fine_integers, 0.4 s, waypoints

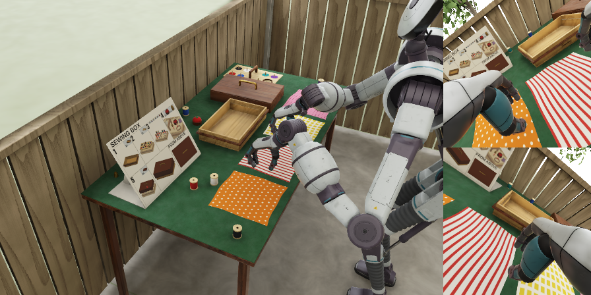R 590 21 71, -1 -1 -100, 100 -5 -1, 48, tips 22 24 153, 30 91 154, 6 93 154. L 575 303 84, 0 0 -100, -100 5 0, 50, tips 22 -23 153, 30 -92 155, 6 -93 154. Base. Camera 118 1625 1158, 36 -73 -58, -89 -45 1
59029,2126,7058,22769,21614,-173,4752,2176,2395,15311,2997,9114,15422,612,9259,15414,57547,30265,8417,21646,-22726,-17,4971,2150,-2259,15292,2996,-9192,15458,582,-9348,15412,0,0,0

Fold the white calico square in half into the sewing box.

57697,3117,4836,22865,21506,-177,5014,2178,2316,15332,2985,9334,15417,613,9340,15396,58748,24480,5443,21549,-22874,2,5009,2158,-2250,15314,2971,-9327,15437,605,-9351,15448,-1,-9,0
